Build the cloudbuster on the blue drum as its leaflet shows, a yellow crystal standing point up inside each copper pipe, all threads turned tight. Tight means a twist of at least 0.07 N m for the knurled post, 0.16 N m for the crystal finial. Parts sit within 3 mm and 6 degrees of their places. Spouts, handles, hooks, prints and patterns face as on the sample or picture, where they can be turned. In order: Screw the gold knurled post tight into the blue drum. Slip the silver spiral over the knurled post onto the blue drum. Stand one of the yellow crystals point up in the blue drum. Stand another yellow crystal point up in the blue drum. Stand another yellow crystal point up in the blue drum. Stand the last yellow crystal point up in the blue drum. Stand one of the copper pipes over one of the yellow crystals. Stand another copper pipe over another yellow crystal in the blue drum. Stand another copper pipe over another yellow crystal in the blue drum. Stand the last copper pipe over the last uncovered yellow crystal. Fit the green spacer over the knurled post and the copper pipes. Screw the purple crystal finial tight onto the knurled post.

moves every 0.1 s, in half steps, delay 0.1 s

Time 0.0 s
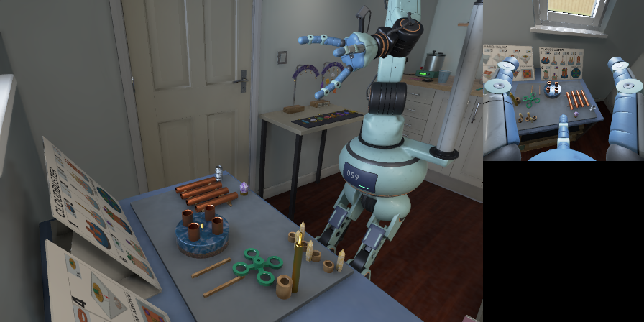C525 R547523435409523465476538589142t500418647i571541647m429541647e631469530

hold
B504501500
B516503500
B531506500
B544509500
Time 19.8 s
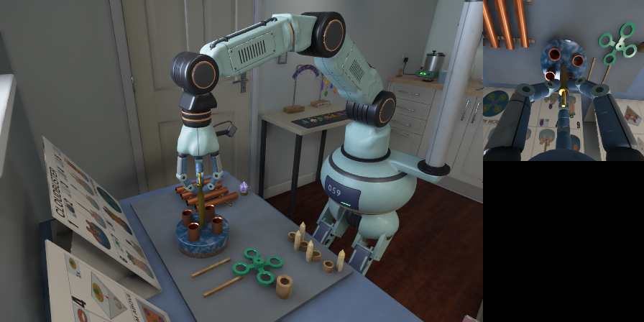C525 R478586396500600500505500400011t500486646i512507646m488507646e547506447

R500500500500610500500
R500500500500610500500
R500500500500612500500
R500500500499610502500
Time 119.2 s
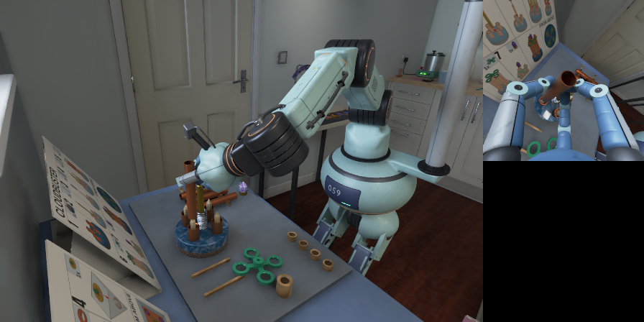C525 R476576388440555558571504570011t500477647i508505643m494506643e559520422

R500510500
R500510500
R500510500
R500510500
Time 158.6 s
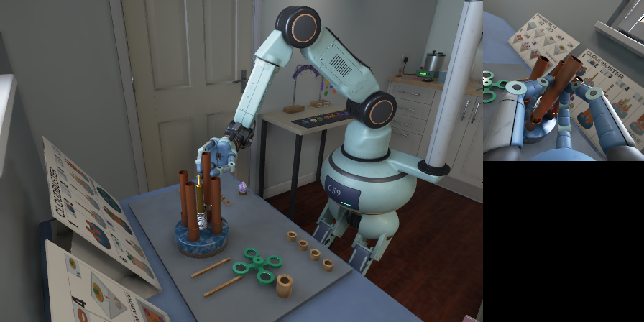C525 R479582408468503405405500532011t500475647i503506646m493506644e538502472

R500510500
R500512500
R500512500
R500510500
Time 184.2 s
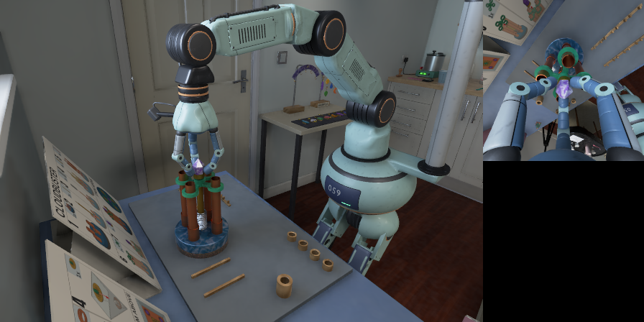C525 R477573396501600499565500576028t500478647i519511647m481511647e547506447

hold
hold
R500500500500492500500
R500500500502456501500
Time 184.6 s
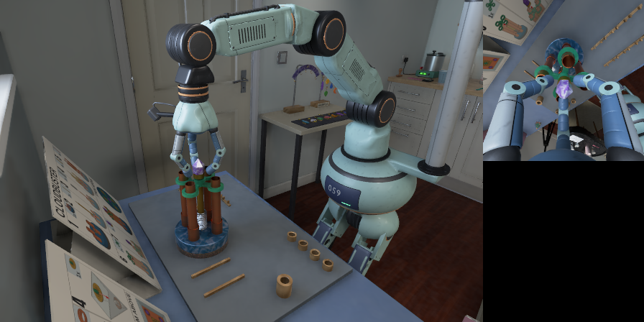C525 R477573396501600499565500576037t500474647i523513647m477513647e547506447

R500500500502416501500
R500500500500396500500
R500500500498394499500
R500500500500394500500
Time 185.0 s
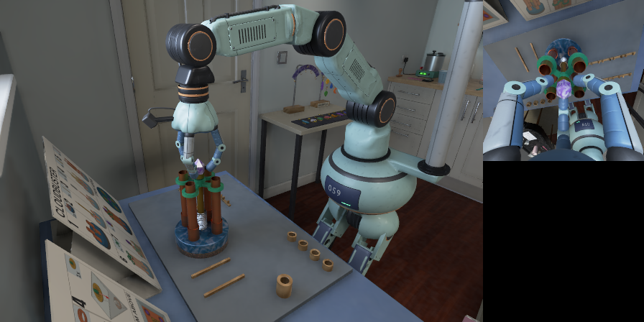C525 R477573396501600500508500600037t500474647i523513647m477513647e547506447

R500500500499394502500
R500500500500394500500
R500500500500394500500
R500502500500394500500
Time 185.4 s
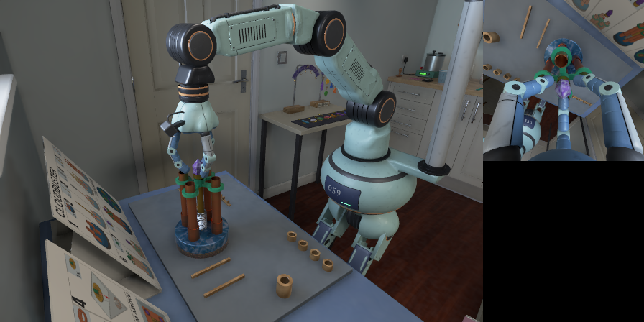C525 R477573396501600500434500575037t500474647i523513647m477513647e547506447

R500500500500394500500
R500500500500392500500
R500500500500392500500
R500500500500394500500
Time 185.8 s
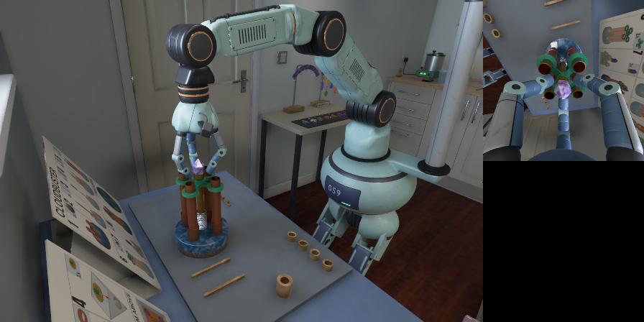C525 R477574396501600500400501504037t500474647i523513647m477513647e547506447

R500500500500394500500
R500500500500394500500
R500500500500392500500
R500500500500392500500
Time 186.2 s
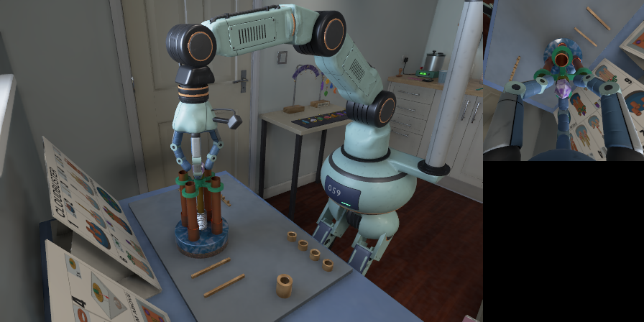C525 R477574396501600500427500431037t500474647i523513647m477513647e547506447

R500500500500392500500
R500500500500392500500
R500500500500394500500
R500500500500394500500
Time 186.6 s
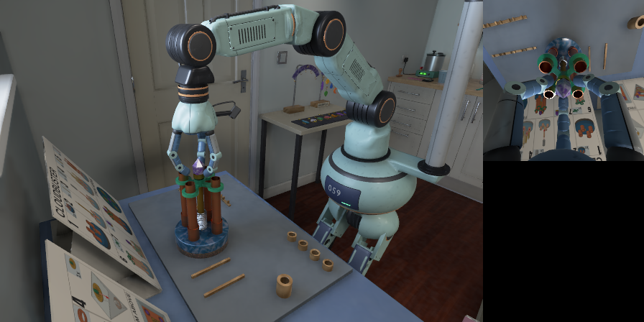C525 R477574396501600500500500400037t500474647i523513647m477513647e547506447

R500500500499394502500
R500500500499394502500
R500498500500394500500t500505500i495497500m505497500
R500500500500392500500
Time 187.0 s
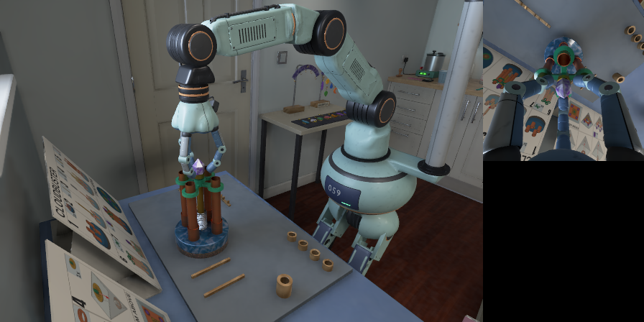C525 R477573396501600499571499430036t500474647i523513647m477513647e547505447

R500500500500400500500t500505500i495497500
R500500500500438500500t500505500i495497500m505497500
Rt500505500i495497500m505497500
Rt500505500i495497500m505497500
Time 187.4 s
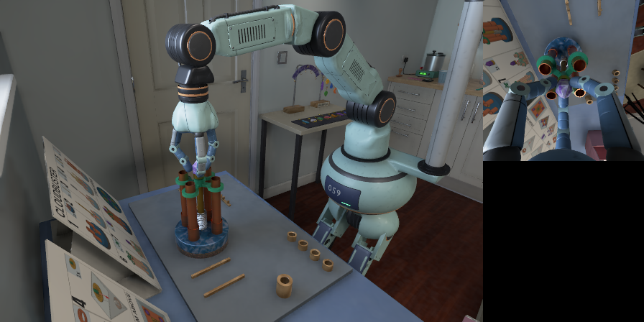C525 R477574396501600500598499481023t500481647i517510647m483510647e547506447

R500500500499500502500t500505500i499499499m505497500
Rt500503499i494496497m505497498
Rt500509495i486492492m512493493
Rt500512493i482490490m515491490
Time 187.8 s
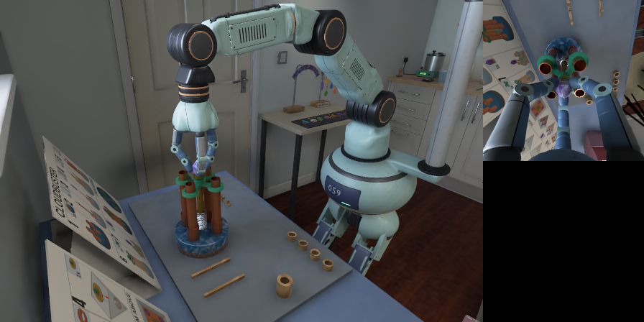C525 R477573396500600499598499481019t500483647i516509647m486508648e547505447

Ri483490491
R498498499500508500500t500511495m514492492
R498498499501544498500
R500498500501584498500
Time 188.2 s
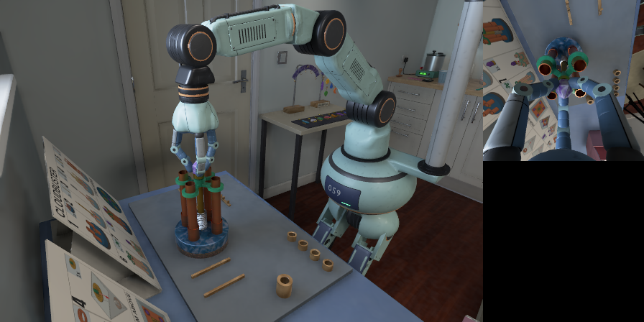C525 R477574396501600500597499475017t500484646i515509647m486508647e547506447

R499498502500604500500t500512494i482490490m516491491
R499498502500606500500t500514493i480489488m518490489
R498498499500608500500t500515492i478488486m520489487
R498498499500608500500
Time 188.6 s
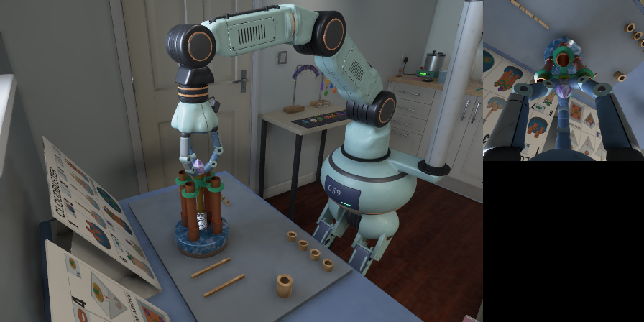C525 R477574396501600500553499415017t500484646i515509647m487508646e547506447

R500498500500608500500i478488487m519489488
R500498500500606500500
R500498500500608500500
R500498500500608500500
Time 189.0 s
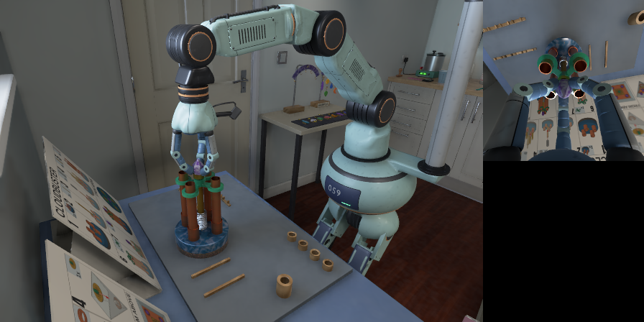C525 R477574396501600500475500403017t500484646i515508647m487508646e547506447

R500498500500608500500
R498498499500606500500
R498498499498608499500
R500498500498606499500
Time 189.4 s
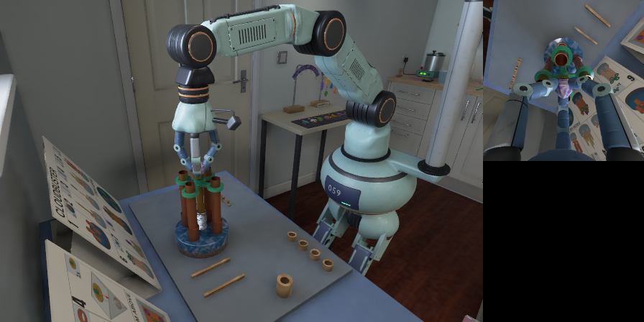C525 R477574396501600500413501451017t500483646i515508647m486507646e547506447

R500498500500606500500
R498498499500608500500
R498498499500608500500
R500498500500608500500
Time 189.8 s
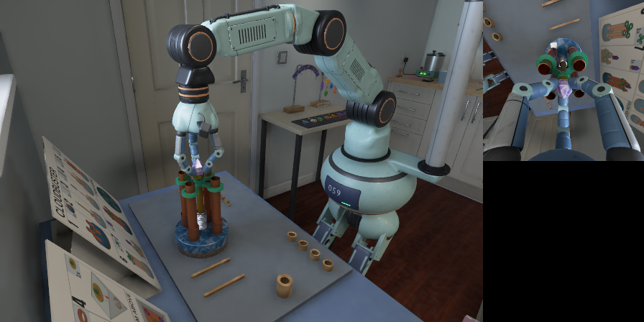C525 R477574396501600500404501529017t500483646i515508647m486507646e547505447

R500498500500608500500
R498498499500606500500
R498498499500608500500
R498498499500608500500
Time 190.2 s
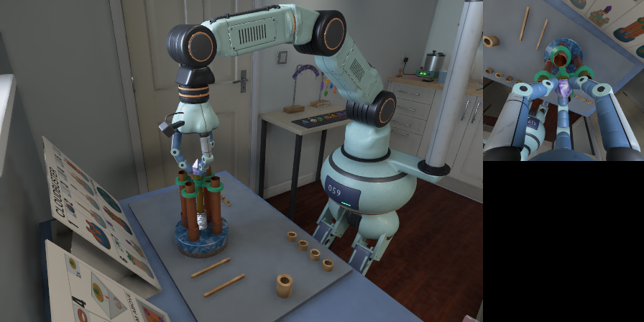C525 R477574396501600500455500589017t500483646i515508647m486507646e547505447

R498498499500606500500
R498498499500608500500
R498498499500608500500
R498498499500598500500t500512494i484491491m515492491
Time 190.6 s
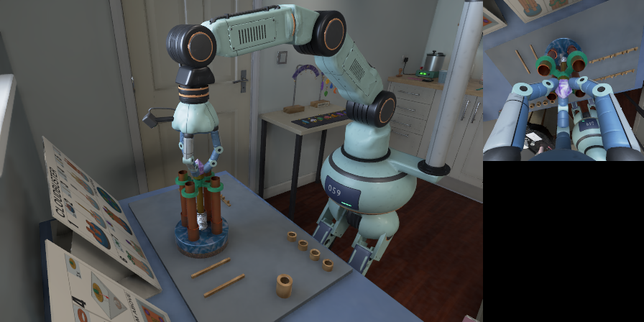C525 R477574396501600500534500594017t500484646i515509647m486507646e547506447

R500498500500560500500t500504498i494497497m505497497
R500498500500522500500t500499500i501500500m499500500
R498498499500504500500t500496500i503501500m498501500
Rt500495500i504502500m496502500
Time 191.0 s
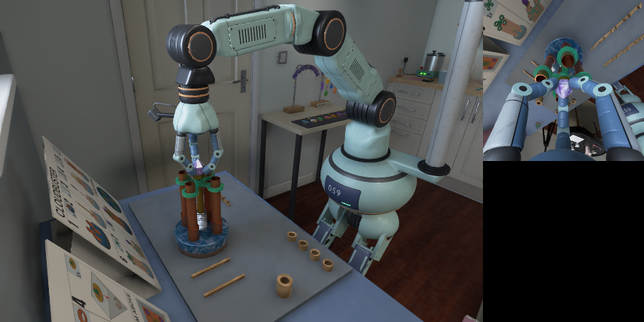C525 R477574396501600500566500575020t500482646i516510647m484508647e547506447

Rt500491500i508504499m492505499
Rt500494500i506503499
Ri504502500m496503500
R500502500500492500500
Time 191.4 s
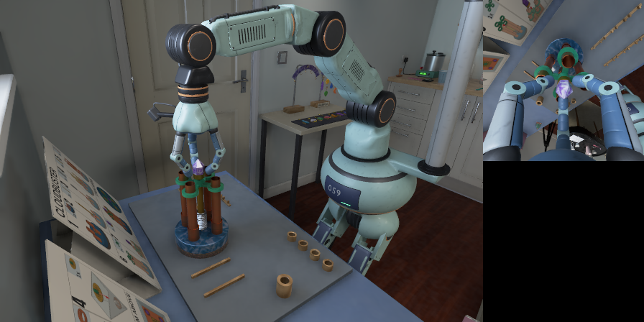C525 R477574396501600500566500575035t500474646i522513646m478513646e547506447

R500500500500456500500
R500500500500416500500
R500500500499398502500
R500500500499392502500
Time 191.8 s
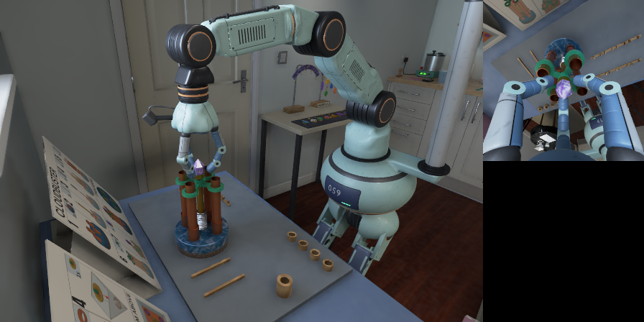C525 R477574396501600500529500596037t500474646i523513647m477513647e547506447

R502500501500392500500
R502500501500394500500
R499500502500392500500
R499500502500394500500
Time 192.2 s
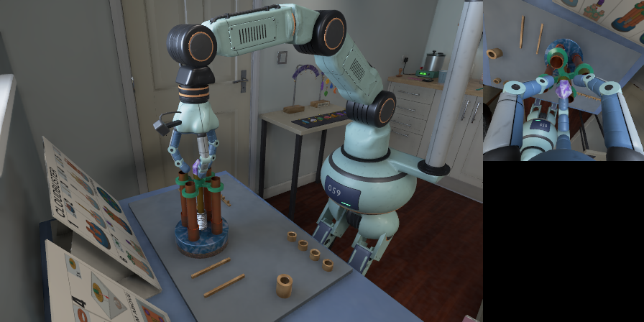C525 R477574396501600500451501587036t500474646i523513647m477513647e547505447

R500502500500392500500
R500500500500392500500
R500500500500394500500
R500500500500394500500
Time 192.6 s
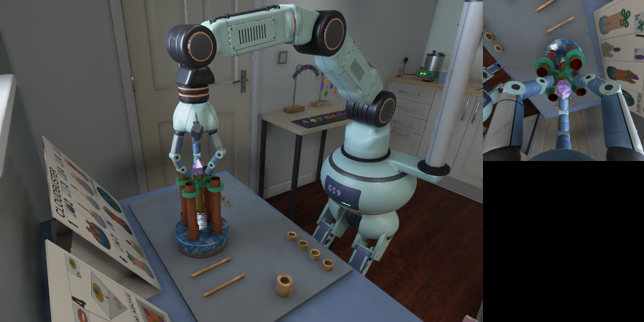C525 R477574396501600500403501525036t500474646i523513647m477513647e547506447

R500500500500392500500
R500500500500394500500
R500500500500394500500
R500500500499392502500
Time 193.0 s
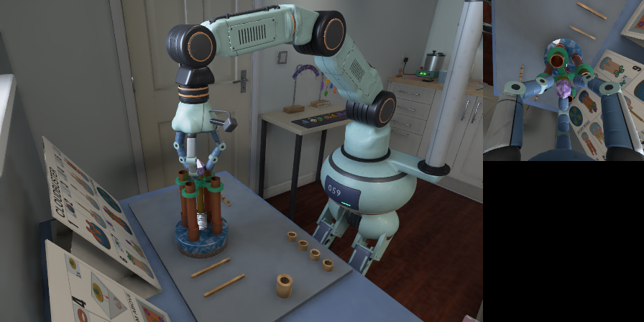C525 R477574396501600500415501448036t500474646i523513647m477513647e547506447

R498500499499392502500
R500498500500394500500
R500500500500394500500
R500500500500394500500
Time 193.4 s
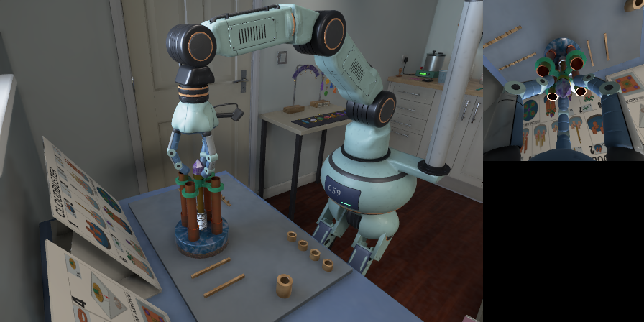C525 R477574396501600499479500402036t500474646i523513647m477513647e547506447

R500500500502394501500
R500500500502392501500
R500500500500394500500
R500500500500392500500t500504500i495497500m504498500
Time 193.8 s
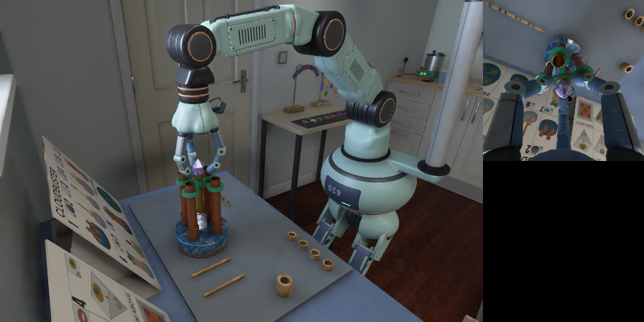C525 R477574396501600500556500417036t500474646i523513647m477513647e547506447

R500500500499392502500
R500500500499400502500m504498500
R500500500500438500500t500504501i495497500m504497500
R500500500500478500500t500504501i495497500m504497500
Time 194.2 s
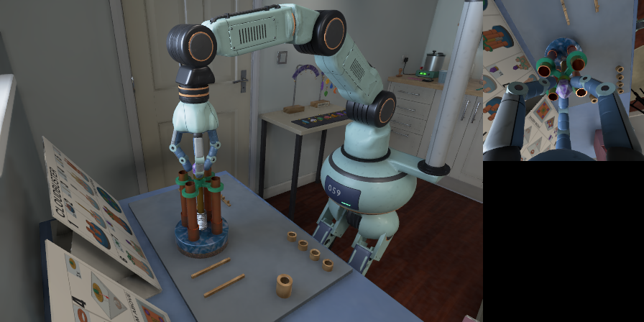C525 R477574396500600500597500477028t500478646i518511647m481511647e547505447

Rt500504500i495497500m504497500
Rt500506500i499500500m505498500
Rt500506500i500500499m502499500
Rt500501499i496498498m502499499
Rt500506496i487493494m510494495
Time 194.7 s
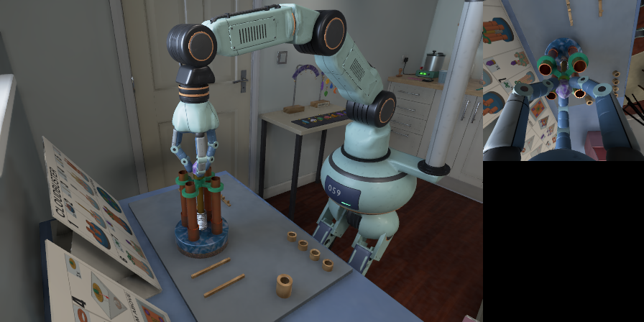C525 R477574396500600500598500481020t500484648i517510647m484509647e547505447

Rt500511493i480488489m517490490
R500500500500508500500t500516491i477487486m521488486
R498500499500544500500t500515492m521489487
R500500500501584498500i478488487m520489488
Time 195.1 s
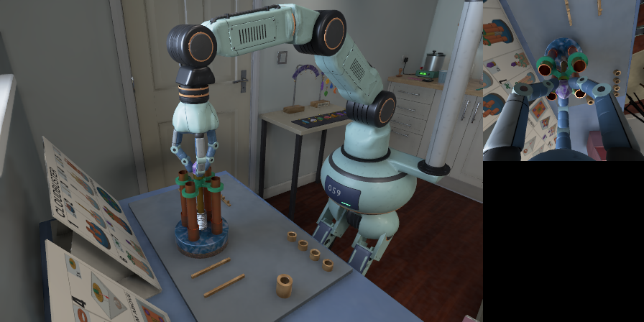C525 R477574396500600500597500474017t500484646i515508647m486508646e547505447

R500498500500604500500
R498498499500606500500
R500498500500606500500
R500498500500608500500
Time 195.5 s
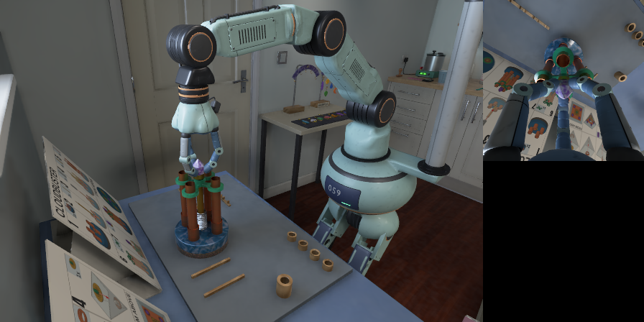C525 R477574396501600500553500415017t500484646i515508647m486508646e547506447

R498498499500608500500
R498498499500606500500
R498498499500608500500
R498498499500608500500
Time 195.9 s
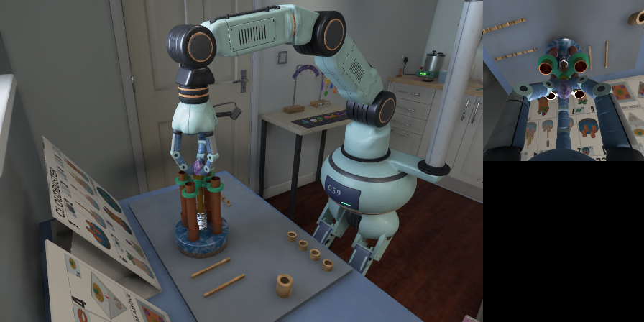C525 R477574396501600500475500403017t500484646i515508647m486508646e547506447

R498498499500606500500
R498498499500608500500
R498498499500608500500
R498498499499608502500i478490487
